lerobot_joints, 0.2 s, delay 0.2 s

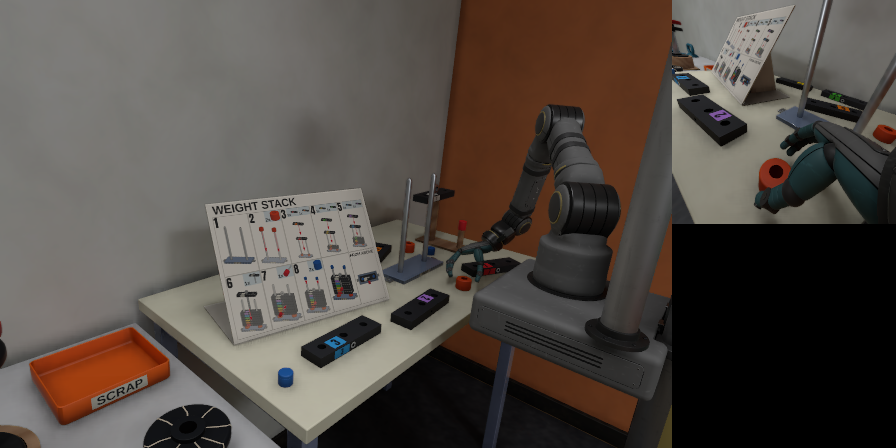R joints 55 49 3 110 56 57 -105, 344 -141 38, -18 56 -81, 95 31 0, 60, tips 13 3 105, 18 76 106, 3 75 105. Torso joints 590. Base. Camera -139 934 515, 64 -71 -30, -73 -68 5
{"j1.pos": 55.5, "j2.pos": 48.9, "j3.pos": 3.0, "j4.pos": 110.1, "j5.pos": 55.6, "j6.pos": 57.4, "j7.pos": -105.2, "grip.pos": 74, "thumb_x.pos": 12.6, "thumb_y.pos": 3.0, "thumb_z.pos": 104.7, "index_x.pos": 17.7, "index_y.pos": 75.7, "index_z.pos": 105.6, "middle_x.pos": 3.5, "middle_y.pos": 75.5, "middle_z.pos": 105.0, "t1.pos": 589.5, "forward.pos": 0.0, "left.pos": 0.0, "turn_left.pos": 0.0}

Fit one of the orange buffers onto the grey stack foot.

{"j1.pos": 55.8, "j2.pos": 51.6, "j3.pos": 3.2, "j4.pos": 108.9, "j5.pos": 56.1, "j6.pos": 56.4, "j7.pos": -106.6, "grip.pos": 75, "thumb_x.pos": 12.8, "thumb_y.pos": 3.5, "thumb_z.pos": 104.5, "index_x.pos": 17.6, "index_y.pos": 76.0, "index_z.pos": 105.5, "middle_x.pos": 3.5, "middle_y.pos": 75.3, "middle_z.pos": 105.3, "t1.pos": 589.5, "forward.pos": 0.2, "left.pos": 0.0, "turn_left.pos": 0.0}
